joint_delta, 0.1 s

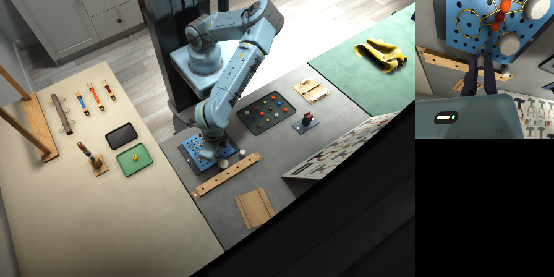R joints -12 53 -68 95 -104 -82 100, 539 -244 66, 1 -1 -100, -58 81 -1, 12. Torso joints 403. Camera 955 -460 900, -48 22 -85, 52 85 -7

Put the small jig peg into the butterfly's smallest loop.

R503509506508506515483488
